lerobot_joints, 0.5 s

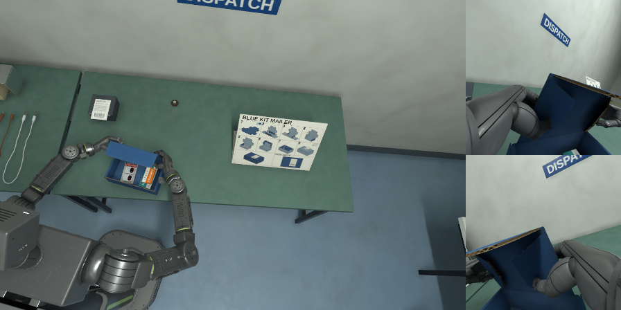R joints 14 32 -35 84 118 -20 -21, 530 -85 948, 10 91 -40, 98 -3 18, 22, tips 12 25 103, 17 58 105, 3 63 105, -10 58 102, -23 59 92. L joints 10 18 -17 81 96 -37 -15, 533 71 946, 5 -91 -41, -98 4 -19, 7, tips 13 -34 101, 18 -52 104, 4 -54 104, -10 -54 103, -23 -56 92. Torso joints 864. Base. Camera 139 -413 2227, 38 -1 -93, 26 -96 12
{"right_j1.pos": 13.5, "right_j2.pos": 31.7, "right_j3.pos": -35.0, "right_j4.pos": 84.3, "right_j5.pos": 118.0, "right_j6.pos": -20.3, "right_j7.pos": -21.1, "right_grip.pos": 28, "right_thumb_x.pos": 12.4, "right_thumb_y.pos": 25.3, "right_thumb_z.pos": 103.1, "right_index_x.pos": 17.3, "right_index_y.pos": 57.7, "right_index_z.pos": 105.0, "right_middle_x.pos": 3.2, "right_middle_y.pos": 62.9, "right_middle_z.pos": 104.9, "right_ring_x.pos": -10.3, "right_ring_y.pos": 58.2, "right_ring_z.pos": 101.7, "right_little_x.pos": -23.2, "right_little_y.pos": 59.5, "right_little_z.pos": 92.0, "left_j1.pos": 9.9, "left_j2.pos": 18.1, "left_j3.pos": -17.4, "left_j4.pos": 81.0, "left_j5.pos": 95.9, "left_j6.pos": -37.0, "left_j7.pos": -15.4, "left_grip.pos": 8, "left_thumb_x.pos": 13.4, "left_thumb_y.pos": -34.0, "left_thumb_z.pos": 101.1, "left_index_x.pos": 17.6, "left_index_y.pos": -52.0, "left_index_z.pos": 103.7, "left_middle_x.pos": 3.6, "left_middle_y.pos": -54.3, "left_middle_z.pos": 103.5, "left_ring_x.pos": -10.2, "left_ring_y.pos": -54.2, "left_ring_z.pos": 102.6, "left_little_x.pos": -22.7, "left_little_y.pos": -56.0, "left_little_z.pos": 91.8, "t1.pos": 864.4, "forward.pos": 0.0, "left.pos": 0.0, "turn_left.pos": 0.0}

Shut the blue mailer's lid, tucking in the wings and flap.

{"right_j1.pos": 14.1, "right_j2.pos": 31.3, "right_j3.pos": -35.4, "right_j4.pos": 83.9, "right_j5.pos": 117.7, "right_j6.pos": -19.9, "right_j7.pos": -20.8, "right_grip.pos": 16, "right_thumb_x.pos": 13.5, "right_thumb_y.pos": 31.2, "right_thumb_z.pos": 102.3, "right_index_x.pos": 17.3, "right_index_y.pos": 54.1, "right_index_z.pos": 104.0, "right_middle_x.pos": 3.2, "right_middle_y.pos": 59.4, "right_middle_z.pos": 104.9, "right_ring_x.pos": -10.3, "right_ring_y.pos": 55.1, "right_ring_z.pos": 101.7, "right_little_x.pos": -23.2, "right_little_y.pos": 57.5, "right_little_z.pos": 92.0, "left_j1.pos": 10.2, "left_j2.pos": 17.8, "left_j3.pos": -17.8, "left_j4.pos": 80.8, "left_j5.pos": 95.5, "left_j6.pos": -36.7, "left_j7.pos": -15.1, "left_grip.pos": 13, "left_thumb_x.pos": 12.9, "left_thumb_y.pos": -28.1, "left_thumb_z.pos": 103.3, "left_index_x.pos": 17.7, "left_index_y.pos": -50.1, "left_index_z.pos": 104.1, "left_middle_x.pos": 3.6, "left_middle_y.pos": -53.3, "left_middle_z.pos": 104.5, "left_ring_x.pos": -10.2, "left_ring_y.pos": -48.8, "left_ring_z.pos": 102.7, "left_little_x.pos": -22.6, "left_little_y.pos": -50.6, "left_little_z.pos": 91.8, "t1.pos": 864.4, "forward.pos": -0.2, "left.pos": -0.1, "turn_left.pos": 0.0}
